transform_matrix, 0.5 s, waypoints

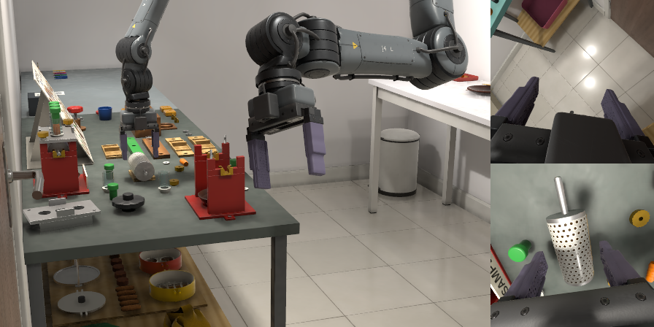R 311 -505 68, 0 0 -100, -96 27 0, 76. L 527 493 289, 18 44 -88, 29 -88 -38, 94. Base. Camera 1136 1326 593, -52 -81 -27, -84 54 0
right matrix: -0.265 -0.964 -0.001 0.311 -0.964 0.265 0.002 -0.505 -0.001 0.002 -1.000 0.068; gripper: 0.076
left matrix: 0.939 0.295 0.178 0.527 0.193 -0.879 0.436 0.493 0.285 -0.375 -0.882 0.289; gripper: 0.094
base: 0.000 0.000 0.000

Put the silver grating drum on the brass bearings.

right matrix: -0.265 -0.964 0.000 0.311 -0.964 0.265 -0.001 -0.503 0.001 0.000 -1.000 0.034
left matrix: 0.939 0.294 0.178 0.527 0.193 -0.879 0.436 0.493 0.285 -0.375 -0.882 0.289
